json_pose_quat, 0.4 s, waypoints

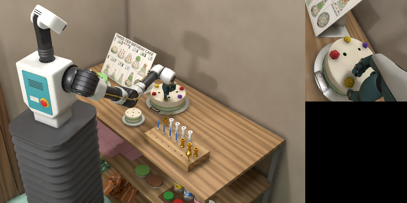R 657 -253 121, -3 2 -100, 94 34 -2, 38, tips 15 21 125, 23 74 126, 6 74 125, -10 40 66, -22 39 60. Base. Camera -1124 -1124 1443, 72 39 -57, 48 -88 0
{"arm": {"position": [0.657, -0.253, 0.121], "rotation": [0.017, -0.576, -0.817, 0.000], "gripper": 0.038, "thumb": [0.015, 0.021, 0.125], "index": [0.023, 0.074, 0.126], "middle": [0.006, 0.074, 0.125], "ring": [-0.010, 0.040, 0.066], "little": [-0.022, 0.039, 0.060]}, "base": [0.000, 0.000, 0.000]}

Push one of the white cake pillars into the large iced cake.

{"arm": {"position": [0.529, -0.346, 0.165], "rotation": [-0.024, -0.738, -0.670, 0.078], "thumb": [0.015, 0.020, 0.125], "little": [-0.021, 0.039, 0.060]}}
